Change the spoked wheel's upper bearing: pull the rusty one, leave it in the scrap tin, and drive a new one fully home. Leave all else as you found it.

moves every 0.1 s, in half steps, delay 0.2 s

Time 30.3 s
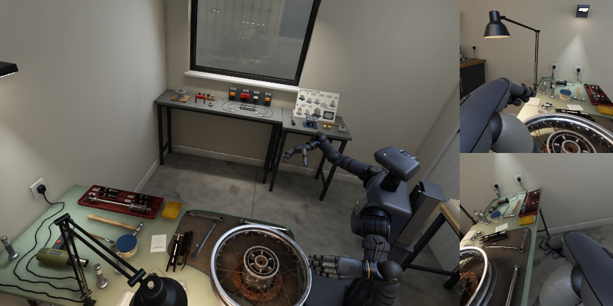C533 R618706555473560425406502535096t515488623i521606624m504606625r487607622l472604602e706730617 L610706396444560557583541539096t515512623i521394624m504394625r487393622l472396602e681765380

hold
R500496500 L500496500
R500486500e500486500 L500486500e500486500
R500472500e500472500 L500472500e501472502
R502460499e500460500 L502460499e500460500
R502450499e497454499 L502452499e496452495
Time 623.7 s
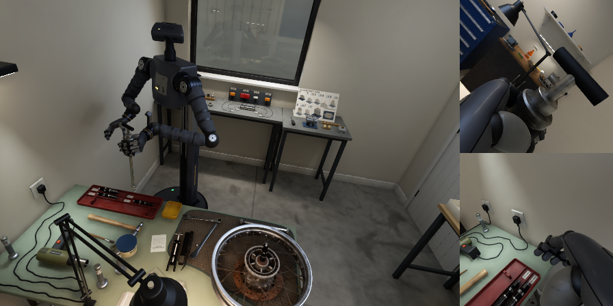C533 R349714586516571431403498474078t515500624i521593626m504593625r488594622l472595607e331695697 L392672503415505448448500585000t516459621i521451624m505455620r488452621l473437608e496683559

R542530492506480500500 L537540515502528499500e558432504
R536524494506482500500 L528536514502532499500e543440503
R525516498504488501500 L517528513501534497500e531448498
R515510499503492501500 L509520514501534497500e522458495
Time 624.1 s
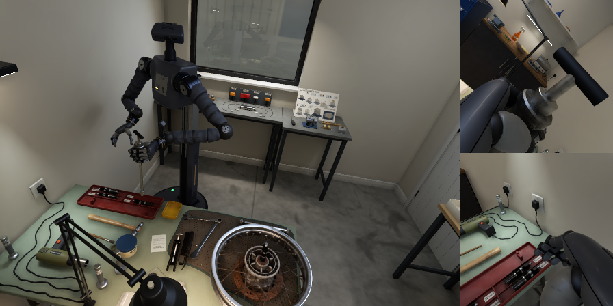C533 R360722583527575439409499458078t515500624i521593626m504593625r488594622l472595607e331696694 L401682507406504467467499594000t516459621i521451624m505455620r488452621l473437608e513669562

L504508511500536500500e514464491
R501500504 L502502512500536500500e510462484
L501496510501532497500e504456475
L503492509501526496500e501452470
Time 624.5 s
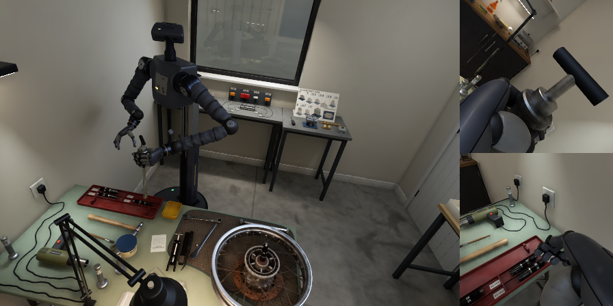C533 R364725582530577443412499452078t515500624i521593626m504593625r488594622l472595607e331696692 L403688510401503490490499599000t516459621i521451624m505455620r488452621l473437608e518662563

L504490507499516498500e498460473
L504492505499510498500e496472480
Le498480488
L501492502498500494500
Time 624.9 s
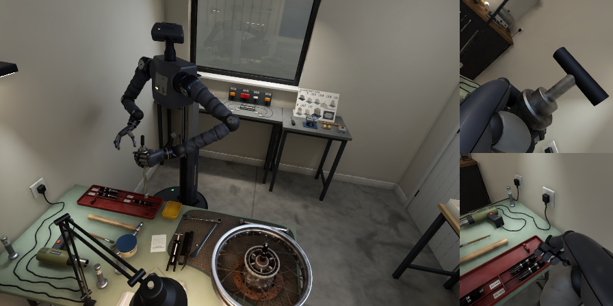C533 R364725583530577443412499452078t515500624i521593626m504593625r488594622l472595607e331696692 L403688512401502513513499599000t516459621i521451624m505455620r488452621l473437608e519654558

hold
hold
hold
L501494504497500497500
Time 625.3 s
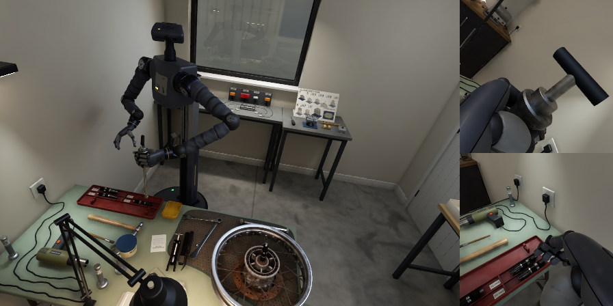C533 R364725583530577443412499452078t515500624i521593626m504593625r488594622l472595607e331696692 L403688512401503515515499599000t516459621i521451624m505455620r488452621l473437608e519653557

R499498503
hold
hold
hold
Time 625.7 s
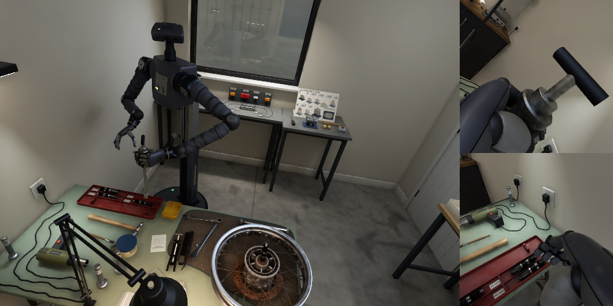C533 R364725582530577443412499452078t515500624i521593626m504593625r488594622l472595607e331696692 L403688513401503515515500599000t516459621i521451624m505455620r488452621l473437608e519653557

L496500501500500494500
L492508503499500492500
L487518504497500491500
L482528504496500489500
L477538506497500486500
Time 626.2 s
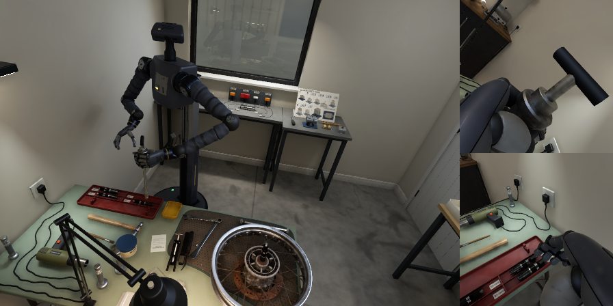C533 R364725583530577443412499452078t515500624i521593626m504593625r488594622l472595607e331696692 L403690513401505515515499599000t516459621i521451624m505455620r488452621l473437608e518654558

L473544507498500482500
L471546508498500482500
L472546505496500482500
L476542504497500484500
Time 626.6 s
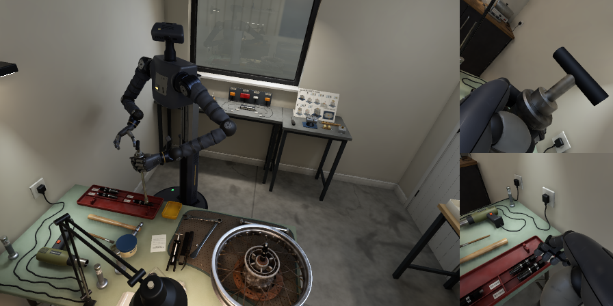C533 R364725582530577443412499452078t515500624i521593626m504593625r488594622l472595607e331696692 L397699514402513515515500599000t516459621i521451624m505455620r488452621l473437608e515665561

L484534503497500486500
L492524503498500488500
L500516500e492508501
L504508501e496504501
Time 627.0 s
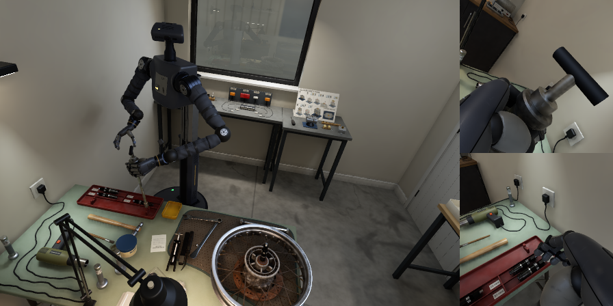C533 R363725583530577443412499452078t515500624i521593626m504593625r488594622l472595607e331696692 L390709515403522515515500599000t516459621i521451624m505455620r488452621l473437608e509678566

Le502488487
Le505478477
Le505478477
L506496498498500494500e506480479
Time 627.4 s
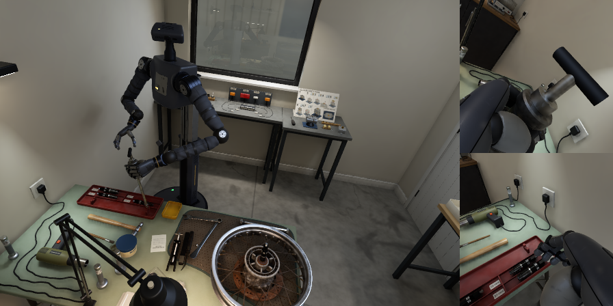C533 R364725583530577443412499452078t515500624i521593626m504593625r488594622l472595607e331696692 L389712515404523514515500599000t516459621i521451624m505455620r488452621l473437608e507681569

Le504482482
L507498502e504480480
Le505478477
Le505478477
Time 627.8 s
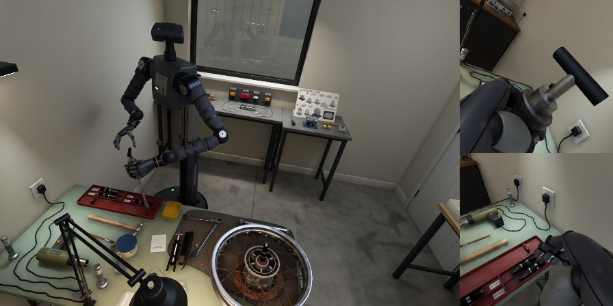C533 R363725582530577443412500452078t515500624i521593626m504593625r488594622l472595607e331696692 L389712514404524514514500599000t516459621i521451624m505455620r488452621l473437608e507682569

Lt506467482l499503500
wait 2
L506496500
L510496499
L514496497
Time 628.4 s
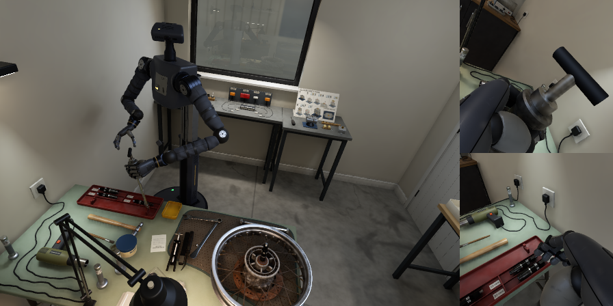C533 R363725582530577443412499452078t515500624i521593626m504593625r488594622l472595607e331696692 L389712515404524514514500599000t516459621i521450624m505455620r487452621l473437608e507681569

L518496496
L522496495e478558575
L523498494e476556573
L529506492e493516530
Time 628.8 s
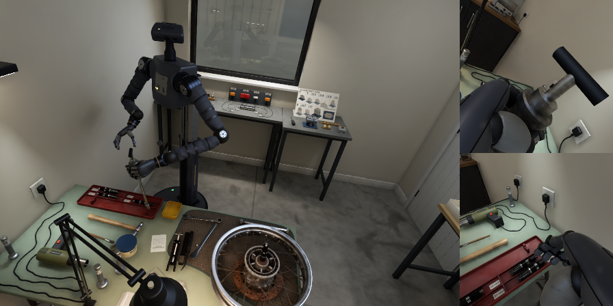C533 R363725582530577443412500452078t515500624i521593626m504593625r488594622l472595607e331696692 L391711514404524514514500599000t516459621i521450624m505455620r487452621l473437608e507683572

L524504490e497506516
L517512494e496506512
R501500502 L511516496e492508509
L506518500e492508507
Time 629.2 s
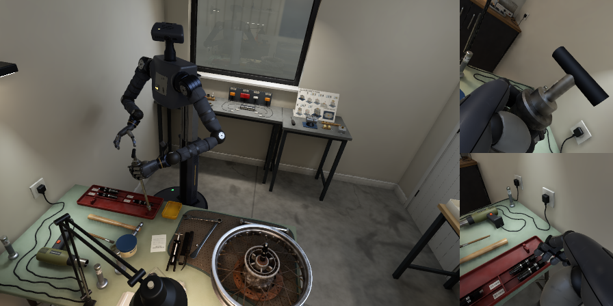C533 R363725583530577443412499452078t515500624i521593626m504593625r488594622l472595607e331696692 L395712512404524514515500599000t516459621i522450624m505455620r488452621l473437608e502693585

L503520503e491506505
L496520506498500494500e497500492
L487522506499500490500e505492477
L473520507499500484500e518474448
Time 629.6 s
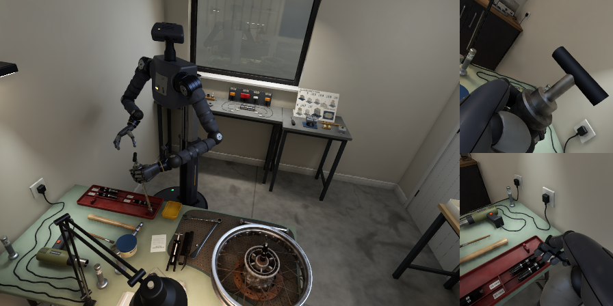C533 R363725582530577443412500452078t515500624i521593626m504593625r488594622l472595607e331696692 L396717512404524514515500599000t516459621i521450624m505455620r488452621l473437608e498697589

L465518508496500482500e522462427
L468516511496500482500e497490465
L475516508496500482500e461530521
L475514506499498484500e444548546
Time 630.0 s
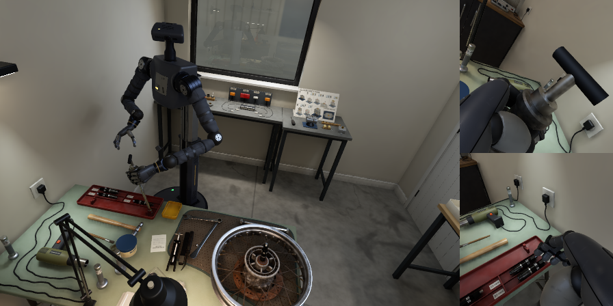C533 R363725583530577443412499452078t515500624i521593626m504593625r488594622l472595607e331696692 L389721513406531514515500599000t516459621i521450624m505456619r488452621l473437608e499694581

L469516508499500484500e436544542
L459522509498500480500e423542542
L453528509496500476500e416538538
L451530510496498474500e418530531
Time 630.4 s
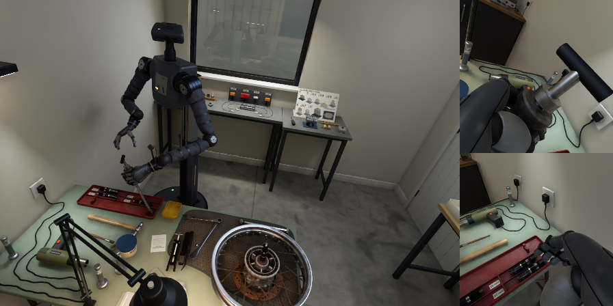C533 R363725583530577443412499452078t515500624i521593626m504593625r488594622l472595607e331696692 L383726515410542514515500599000t516459621i522450624m505456619r488452621l473437608e489701586

L451532512496498474500e427520520
L453534511498500473500e442510502
L457536510498500473500e454504490
L461538509496500474500e461502485
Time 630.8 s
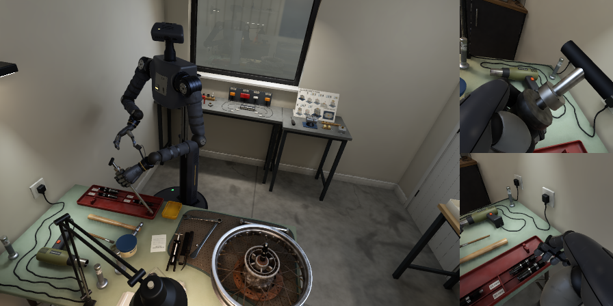C533 R363725583530577443412499452078t515500624i521593626m504593625r488594622l472595607e331696692 L372735516419558512515500599000t516459621i522450624m505456619r488452621l473437608e472707592

L463542510496500474500e465500482
L467542509496498474500e466498480
L471540508496498476500e467496477
L475534506498500480500e472496478
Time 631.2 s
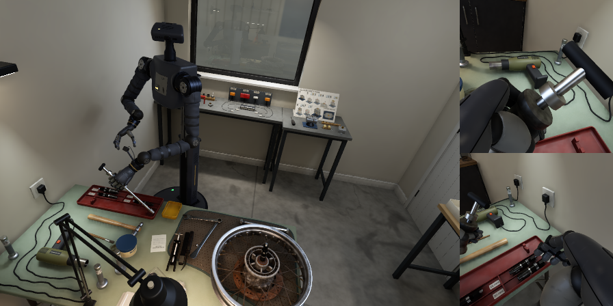C533 R363725583530577443412499452078t515500624i521593626m504593625r488594622l472595607e331696692 L363746518432573510515500599000t516459621i522450624m505456619r488452621l473437608e462708588

L480528504499500484500e477494480
L489516504498500488500e485494486
L495504504e493496492
L501496502499498498500e501498496
